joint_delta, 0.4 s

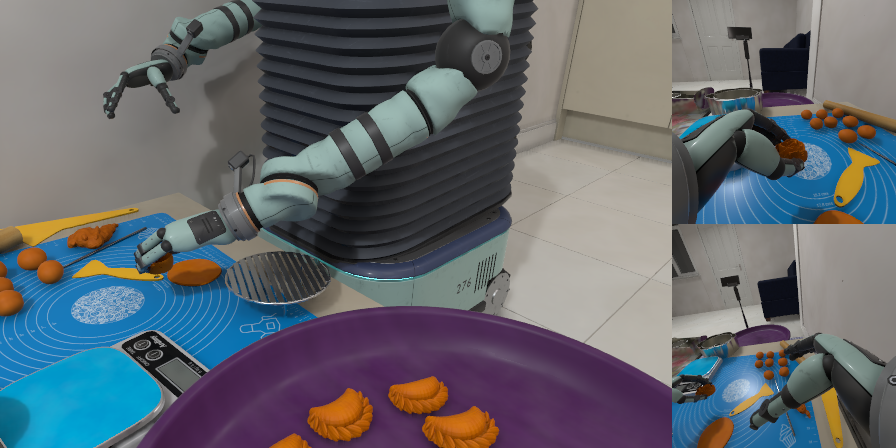R joints -13 18 -2 116 75 -22 8, 386 -211 216, 34 73 -59, 92 -38 5, 81, tips 13 -10 103, 18 89 104, 3 90 105. L joints 26 8 -26 66 36 4 22, 502 28 75, 24 -69 -68, -97 -20 -15, 24, tips 15 -22 105, 18 -60 106, 4 -58 106. Torso joints 23. Camera 778 647 424, -64 -65 -42, -72 69 3

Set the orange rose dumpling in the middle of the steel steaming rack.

L469517498541502494503498t500499500i500500500m500501500
